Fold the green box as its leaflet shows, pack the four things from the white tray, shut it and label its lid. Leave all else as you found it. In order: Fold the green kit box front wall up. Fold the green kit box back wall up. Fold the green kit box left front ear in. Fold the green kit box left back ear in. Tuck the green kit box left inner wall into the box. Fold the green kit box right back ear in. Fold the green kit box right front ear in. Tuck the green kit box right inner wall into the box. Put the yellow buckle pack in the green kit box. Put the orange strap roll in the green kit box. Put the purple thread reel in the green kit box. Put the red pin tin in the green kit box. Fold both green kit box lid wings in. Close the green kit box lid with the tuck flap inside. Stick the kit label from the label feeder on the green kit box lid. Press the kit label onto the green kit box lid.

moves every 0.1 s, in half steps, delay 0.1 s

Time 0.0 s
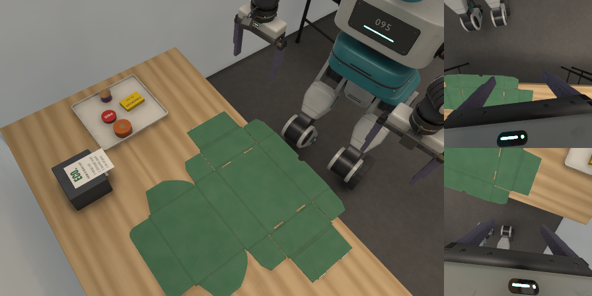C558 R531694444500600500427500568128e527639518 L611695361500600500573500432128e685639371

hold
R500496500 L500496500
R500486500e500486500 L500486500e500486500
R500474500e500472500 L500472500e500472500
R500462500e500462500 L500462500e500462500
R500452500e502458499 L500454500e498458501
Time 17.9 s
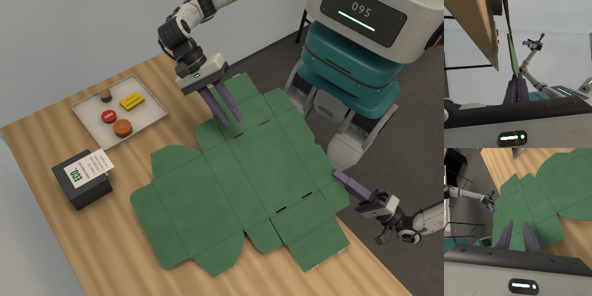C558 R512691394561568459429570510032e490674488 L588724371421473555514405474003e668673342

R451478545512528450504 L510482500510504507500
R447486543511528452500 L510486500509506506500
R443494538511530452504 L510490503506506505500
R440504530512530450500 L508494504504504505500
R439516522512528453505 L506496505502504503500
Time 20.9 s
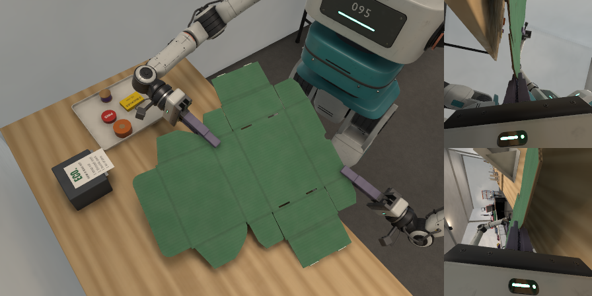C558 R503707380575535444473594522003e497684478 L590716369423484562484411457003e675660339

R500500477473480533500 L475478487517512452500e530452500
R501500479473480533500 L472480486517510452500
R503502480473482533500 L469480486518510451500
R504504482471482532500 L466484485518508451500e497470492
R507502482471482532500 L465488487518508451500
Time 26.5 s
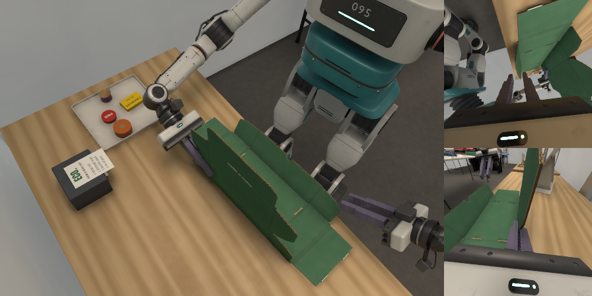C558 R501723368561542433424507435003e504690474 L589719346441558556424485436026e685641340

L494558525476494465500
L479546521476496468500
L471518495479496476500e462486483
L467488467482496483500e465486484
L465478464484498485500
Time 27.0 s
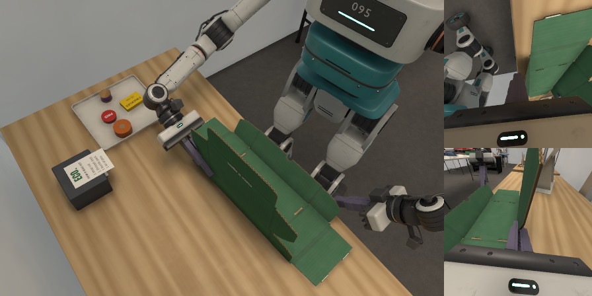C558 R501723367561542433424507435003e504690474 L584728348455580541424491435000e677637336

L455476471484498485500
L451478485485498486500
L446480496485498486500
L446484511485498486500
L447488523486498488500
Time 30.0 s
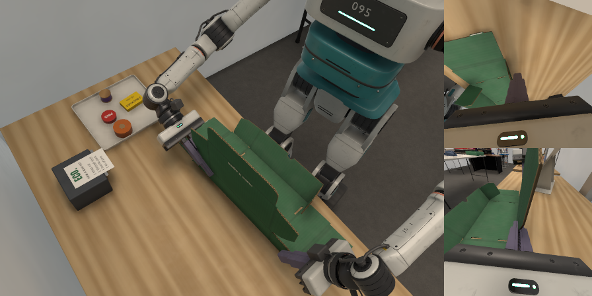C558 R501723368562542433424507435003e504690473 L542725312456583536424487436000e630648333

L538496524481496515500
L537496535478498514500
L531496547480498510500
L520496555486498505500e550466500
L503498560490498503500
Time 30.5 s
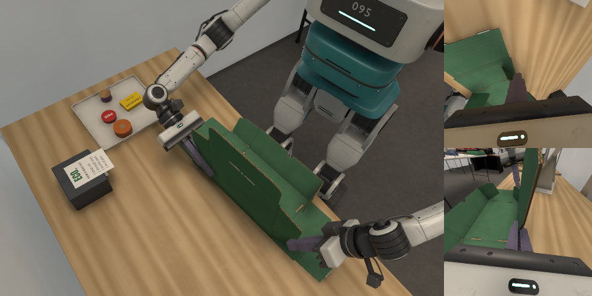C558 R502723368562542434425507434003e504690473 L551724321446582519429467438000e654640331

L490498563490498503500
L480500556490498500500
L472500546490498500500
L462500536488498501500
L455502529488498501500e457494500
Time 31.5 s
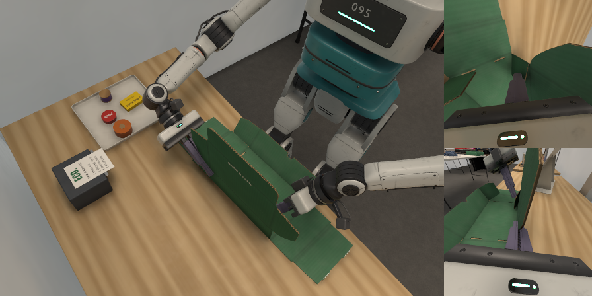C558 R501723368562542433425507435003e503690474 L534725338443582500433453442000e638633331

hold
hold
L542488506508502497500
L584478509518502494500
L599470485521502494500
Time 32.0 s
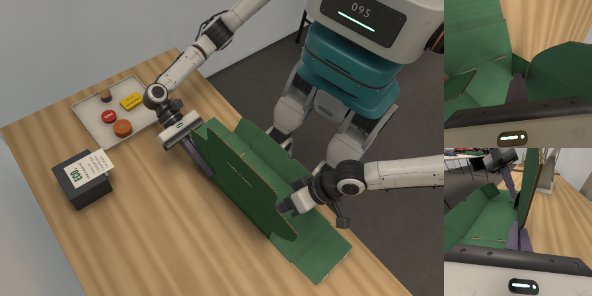C558 R501723368562542433424507435003e503690474 L540723339444583503432456441000e647631331

L592468463522502493533
L588468448522504493500
R499502498 L588470441522504493540
R499492498 L586474437522502493540
R499478498 L584480436522502493540
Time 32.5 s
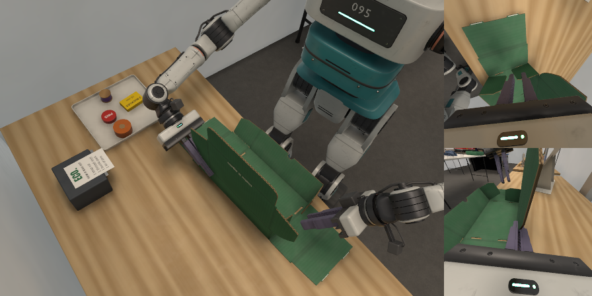C558 R501723368562542433424507435003e503690474 L565715327449583521429473436042e668635333

R500468500 L586490435521504494540
R500466500 L584506436521504494540
R499468498 L576532442521502494538e484516495
R499468498 L563558454520502493500
R500470500 L539584475520502493500
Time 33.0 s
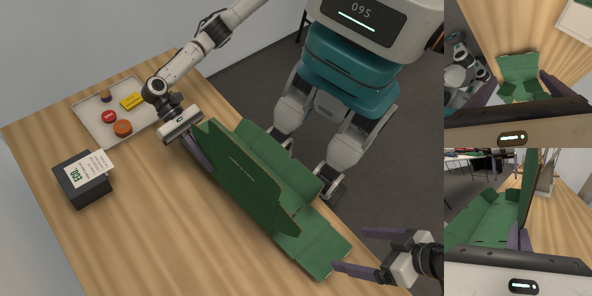C558 R501715367561542433424507435003e502688475 L587717310454580539426490434128e667640333

R500472500 L515596496518502494500
R499482498 L502578506511502494500
L496548508
L488522511
L483508518
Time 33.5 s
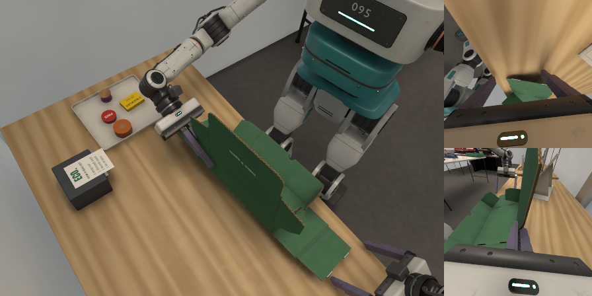C558 R501710367561542433424507435003e501688475 L589735310458576549424500434128e656650332

L481500522
R500502500 L483496521
R500510500 L496482521
R500522500e501500504 L510466523
R503532500 L519460531
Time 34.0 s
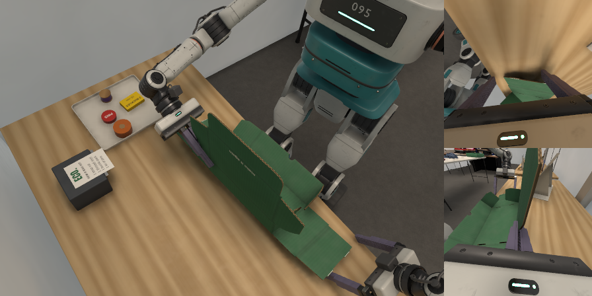C558 R501711367561542433424507435003e501688475 L586733316458577548425500434128e662646332

R500536500 L520462540500500500494
R499538498 L511458544
R499538498500504503500 L499450548501502502490
R497534500 L483442551500502500500
R497528500 L470440553496500498500
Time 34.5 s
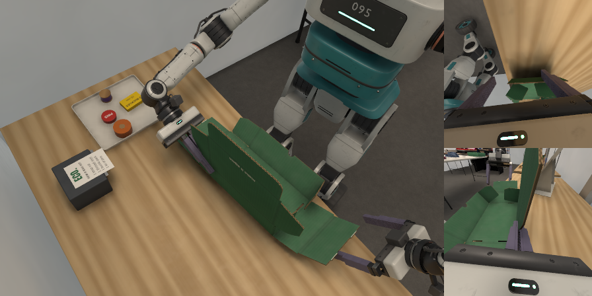C558 R502721368562542434425507434003e503689474 L589721327458577548425500434121e674639335

R498516497 L460452556484500502500
L457468553476500508500
L470482533482502509500
L488494511
R500504500
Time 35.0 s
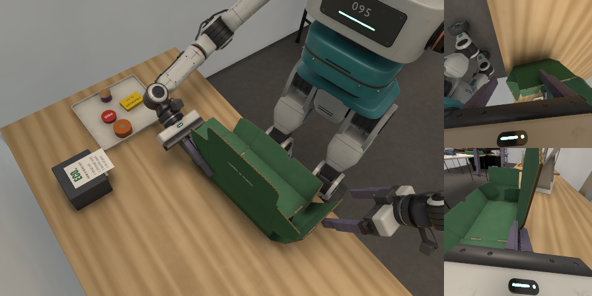C558 R501723368561542433424507435003e503690474 L580711338455582536425487435118e679635337

hold
hold
L483504518483490501500e502486503
L464506535467480503500e502472503
L462500546462478506500
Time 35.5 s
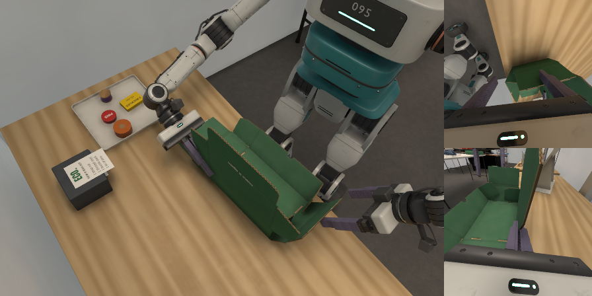C558 R501723368561542433424507435003e503690474 L578712341453584527429482432118e679632337

L482504549468480507500
L497510552474482509500
L503510553477484510500e506530501
Re501502504 L497508542479486509500e498554497
L486504521484490505500e488570497
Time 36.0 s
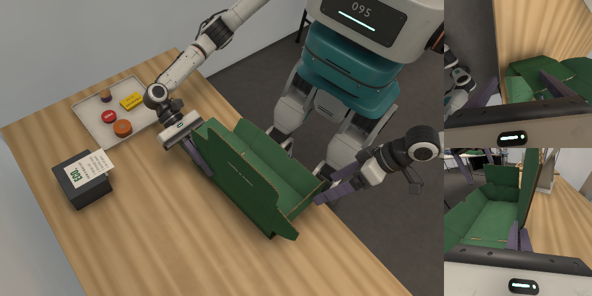C558 R501723368561542433424507435003e503690474 L574714355445583493444456429118e680637338

L480502503491492502500e487576500
L480504497493494500500e484576505
L482504499493494500500e480574507
L482504499493492500500e479572509
L482504499494492499500e476564508
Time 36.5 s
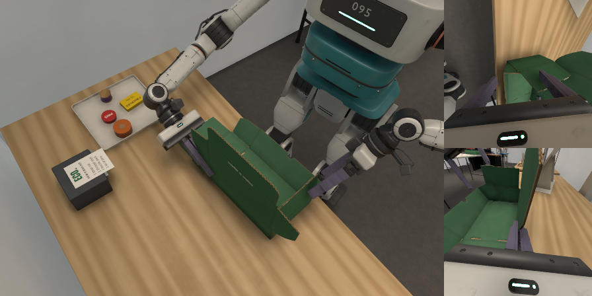C558 R501723368561542433424507435003e503690474 L570715356445582483449451429118e676657339

L482504499494494499500e473558511
L470504490493496498500e458552507
R502504499500500503500 L453504475491496492500e434548500
R503504500498500504500 L449502469492498489500e424532495
R503504500496502505500 L457502473492502486500
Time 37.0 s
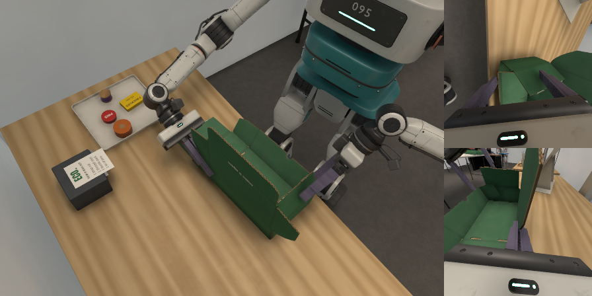C558 R501723368561542433424506435003e503690475 L562715352450582474452448429118e662670339

R504504502495502506500 L468502487492504483500
R506504501495500506500 L475502504493506480500
R506504501496498505500 L477504513494508479500
L478508514496508478500
L478514514500512480500
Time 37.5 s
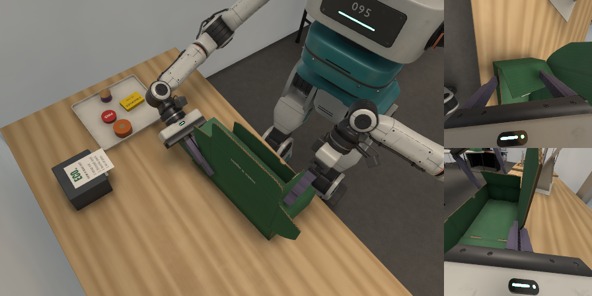C558 R502723368559543431424501435003e504691477 L555716351463588471441454434118e644671338

L479520516504516482500
L481524515507514482500
L481530515511506484500
L482532513512502486500
L486532511510500490500
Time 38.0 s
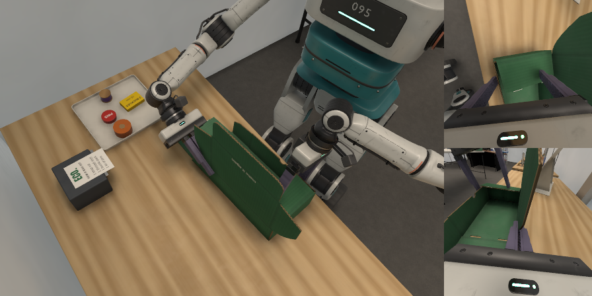C558 R502723368559543431424501435003e504691477 L550722355477595479429468437118e633671340

L494532505507506490500
L502532499506516488500
L517530492503530488500
L533528487499546488492
L552526488494558489500
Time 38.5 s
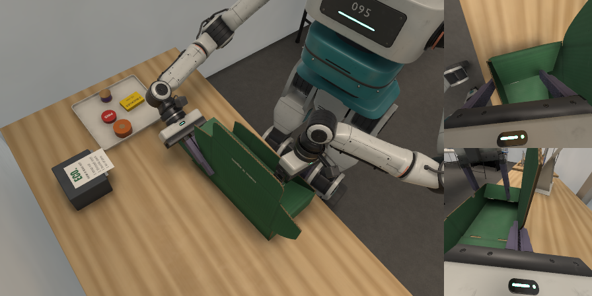C558 R502723368559543431424501435003e504691477 L551729355484598486416480449118e633671340

L564520494492566489478
L550516487490568490500
L521512469488566491460
L497508460488564491474
L487506462490564490474e490474490
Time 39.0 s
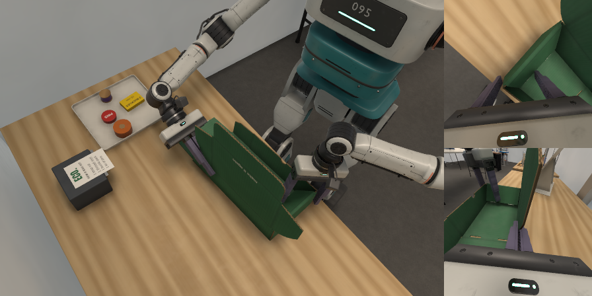C558 R502723368559543431424501435003e504691477 L561734350484598486401485509076e644667337

L479502469488564491500
L476502475488564491483
L479500483490562490500
L479498489491562492490
L489498488492546493480
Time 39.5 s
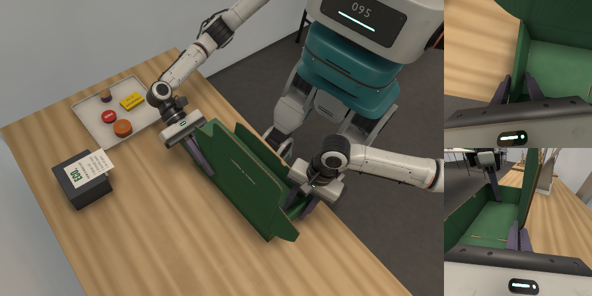C558 R502723368558543431423501436003e504691477 L557734343485598486423497564035e639662335

L499498488496522498490
L506498491497504500490
L505498494499498498490
L502498496499498498490
L500498497499500498490
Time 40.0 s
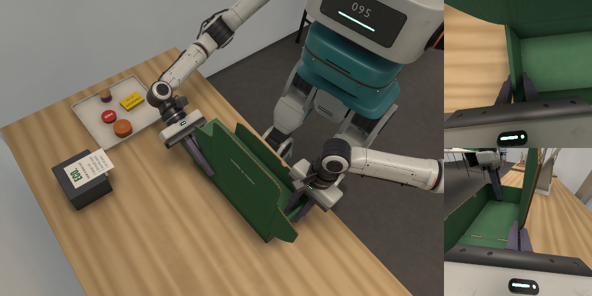C558 R502723368558542430423500436003e504692477 L556734341484598487435499576024e641661335

L499498498498498497490
L499498498498498497490
L497498500499498498490
L497498500499498498490
L496498501497498500491
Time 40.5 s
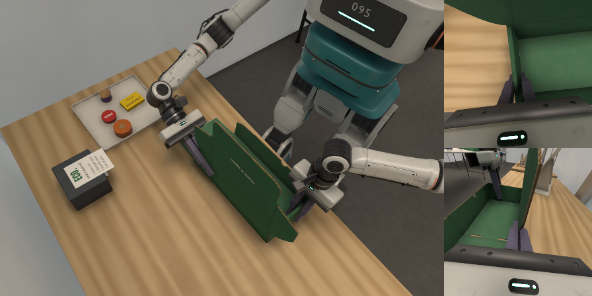C558 R502723368558542430423500436003e504692477 L557733341484598487435499576017e641660335

L496498501497498500492
L496498501500498500493
L496498501500498500493
L494498502500498500494
L494498502500498500495
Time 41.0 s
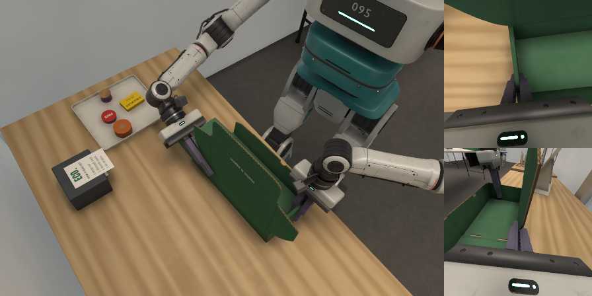C558 R501723368558542430423500436003e504691477 L557733341485598487435500576009e641660334

L494498502500498500495
L494498502498498501495
L494500502
L494506502
L494514502
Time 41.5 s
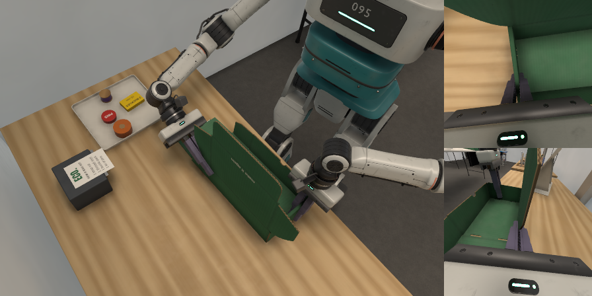C558 R501723368558543430423500436003e504691477 L557734341484598486435500576009e641660335

L494520502
L494530502
L496538501
L497540502502496499500
L498536504
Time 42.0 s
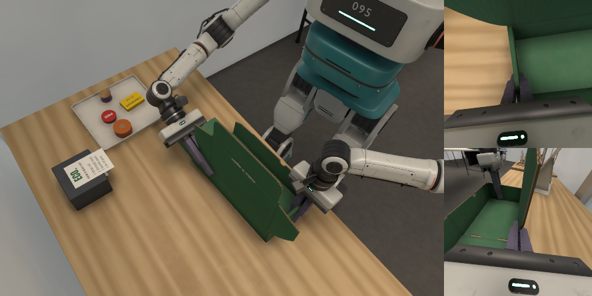C558 R501723368558543430423499436003e504691477 L556736341483598486436500577010e640662335

hold
hold
hold
L500512503502498499500
R507504500500496497517 L500504500500500500500
L499502498
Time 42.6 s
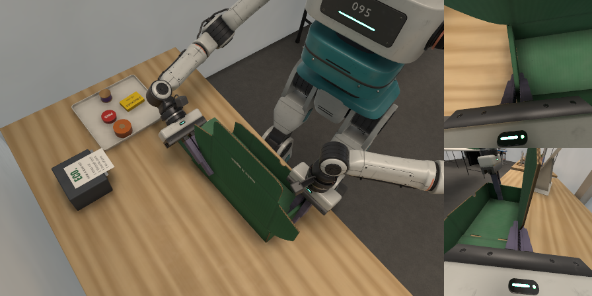C558 R501723368558543430423499436003e504691477 L556737340483598486436500577009e640662335

hold
hold
R497496502
R478484524
R458470547
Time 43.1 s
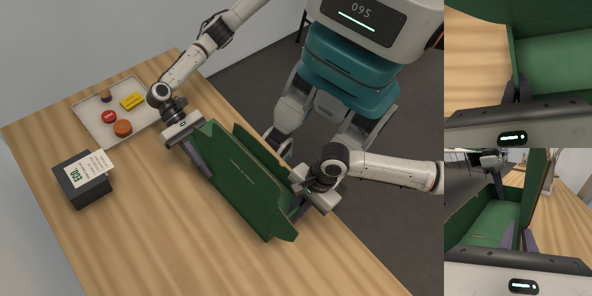C558 R502723369559542431424500435020e503691478 L556737340483598486436500577009e640662335

R449464559
R450462560
R449464559
R452470552504500502480
R462498519514502515500
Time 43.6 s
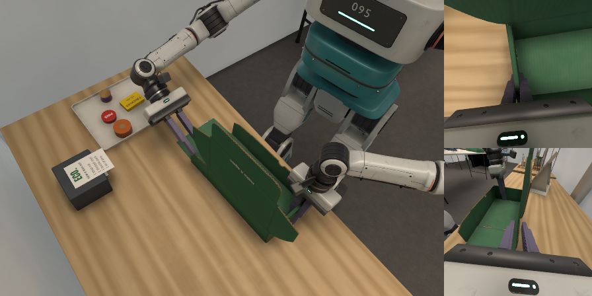C558 R488714384559543431424500435020e498686487 L556737340483598486436500577009e640662335

R474530485523502530500
R486546468529502538500 L500500500
R495546466530504540500
R507540470530506540500
R519532478527504539500
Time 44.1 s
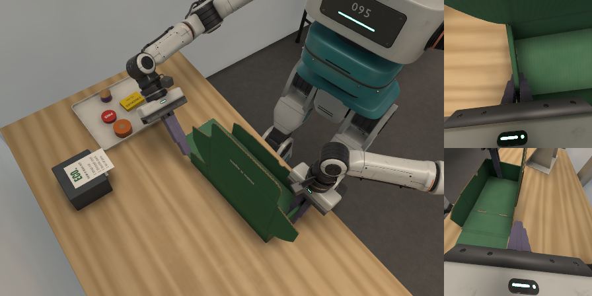C558 R483722380540572444423493436000e494681482 L556737340483598486436500576009e640662335

R526518505511504534500e496496528
R532506529495502529500
R539502538488502524500
R547500529490502523500
R555498516493500518500
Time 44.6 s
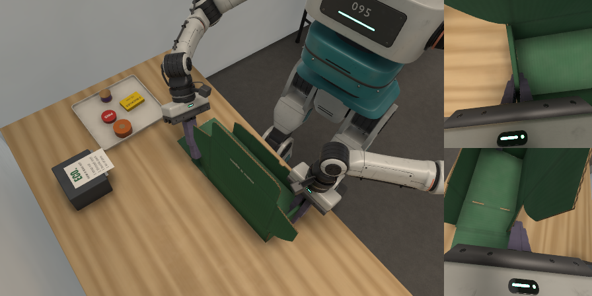C558 R491725384514582445426472439000e495682495 L556737341483598486437500577009e641662335

R559500505497500512500
R558500491500502510500
R556500478503502510500
R546500468501502512500
R535500463500502510500
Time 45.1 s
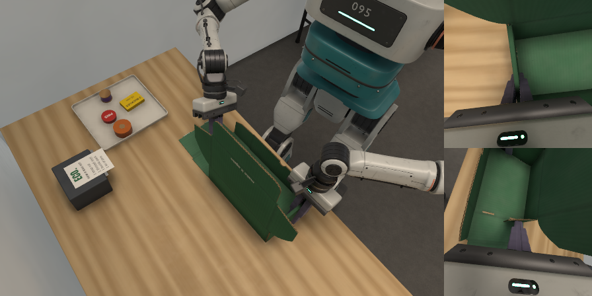C558 R507725381501582443429461441000e498686492 L556737340483598486436500576009e641662335

R525500456500502510500
R516500448500504513500
R503500445500504513500
R494502446500502510500
R492500466499502506500
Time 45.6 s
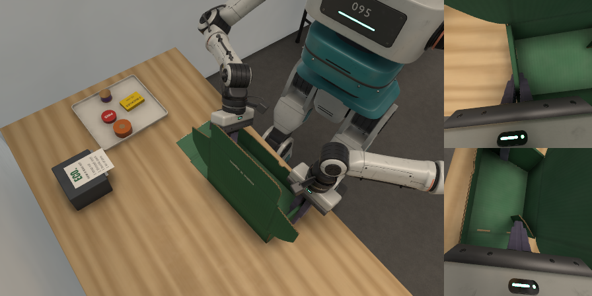C558 R510725369492582444432454443000e502689477 L556737340483598486435500576009e640662335

R496500488
hold
hold
hold
R509498548502498489500
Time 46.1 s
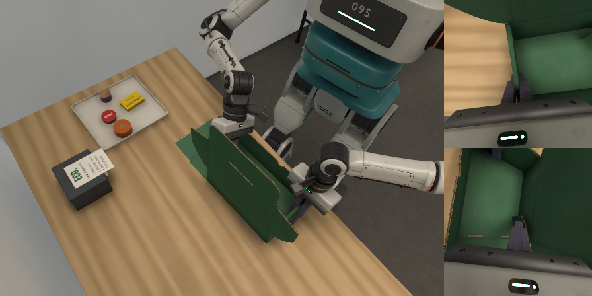C558 R510725366490582443432453444000e502689476 L556737340483598486435500576009e640662335

R519494598501496479500
R515490619501496474500
R508488620502494473500
R505484619502494473500
R510482618502494473500
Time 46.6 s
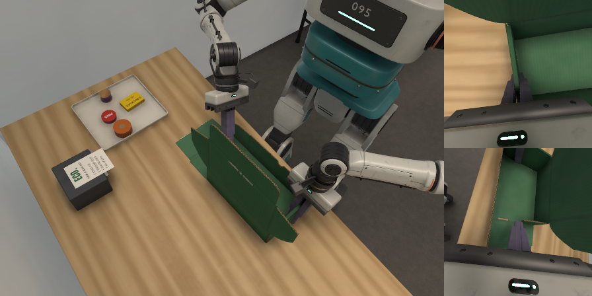C558 R512722395510583444426469441000e497682506 L556737340483598486435500576009e640662335

R524484615502494473500
R542490601501494472500
R559516548503494470500
R564538492503496475500
R526532468510498490500
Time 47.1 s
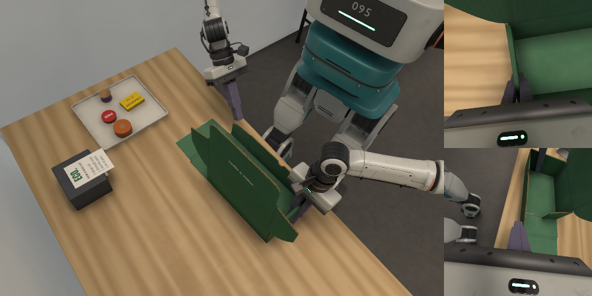C558 R525725412534578448423490437000e499673524 L556737340483598486436500576009e640662335

R480508470514500505500
R461496469516502511500
R465496464515502514500
R475494454516502515500
R486494445516502515500
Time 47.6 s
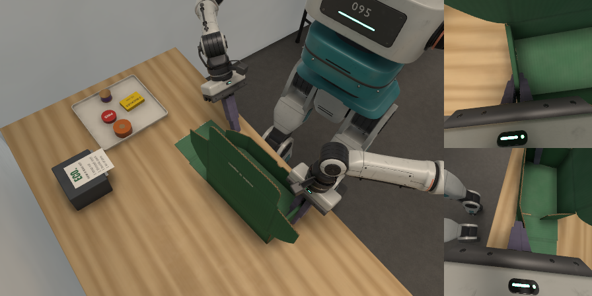C558 R517725403525587458423491436000e496680505 L556737340484598485435500576009e640662335

R501496442515502514500
R512498443514502512500
R520498450510502510500
R527498459505502506500
R536500468
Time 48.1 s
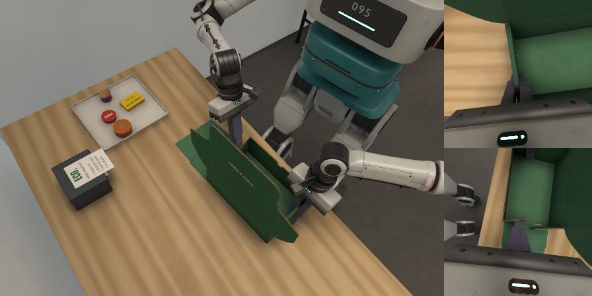C558 R521724389515594469423491436000e496683481 L556737340484598486435500576009e640662335

R545502473500500500500
R554504484
R554504494
R536502501
hold
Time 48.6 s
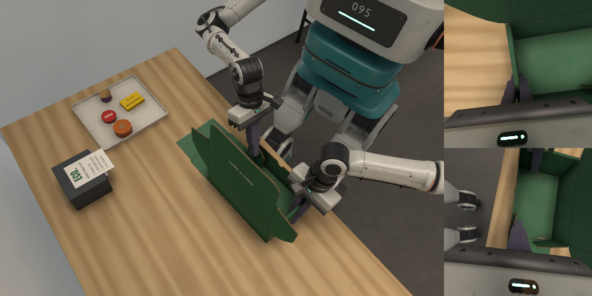C558 R533725386515594469423491437000e500686474 L556737340483598486436500577009e640662335

hold
hold
R460488500496500495500
R421476505493500490500
R410466531492500489500
R421464558492498489533
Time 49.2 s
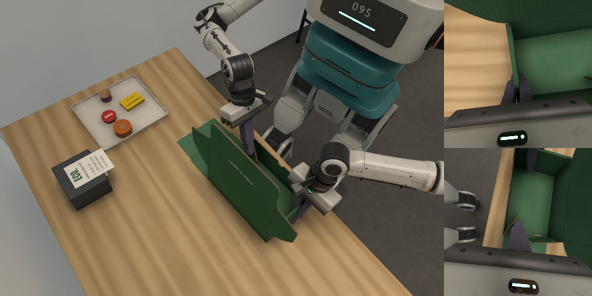C558 R522721387519592466423493437000e495682482 L556737340483598486436500577009e640662335

R431464575492498489500
R439470584492500489540e491474604
R446476591493500490540 L502500499501500502500
R451484595493500490540 L502500499504500505500
R458494600492500489540 L500500500508500507500
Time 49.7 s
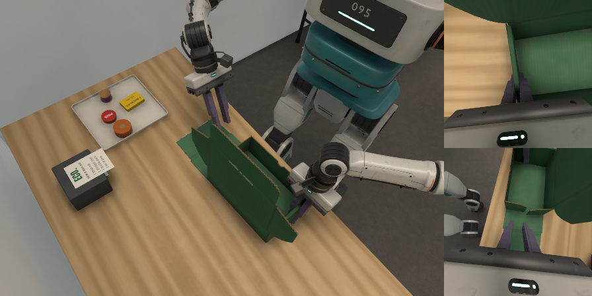C558 R505713409528587459423495437046e493673512 L556737340483598487436499576009e642662335

R463508601493498488540 L500500500508500507500
R475532592494498489540 L500500500508500507500
R484558578493500490534 L499500498508500507500
R499584548492500489500 L499500498508500507500
R509596521494498489500 L500500500508500507500
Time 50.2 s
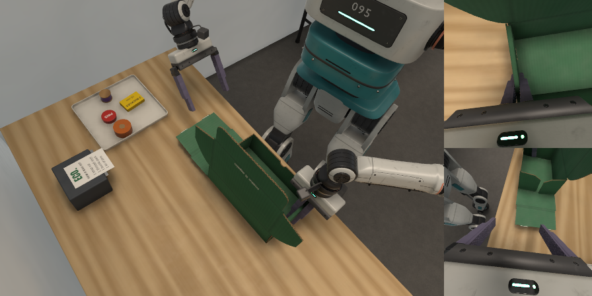C558 R497721433537580452423498437128e499659535 L556737340477597493436490576009e646662335

R511578502497498492500
R509550496499500498500
R513522488
R517508482
R517500477
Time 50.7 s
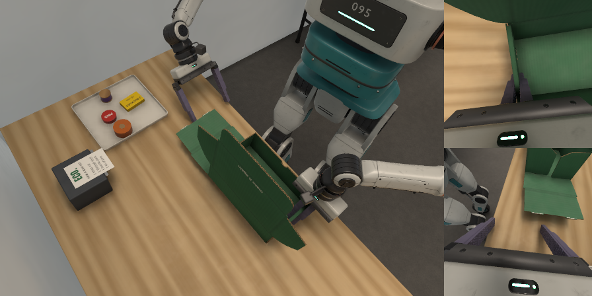C558 R501736432541577450423500436128e502669532 L556737340475597496436487576009e647662335

R519494478
R515462484 L500500500499500498500
R509434488 L500500500495500496500
R509440488 L498500501494500495500
R511462484500500500494 L498500501492500493500
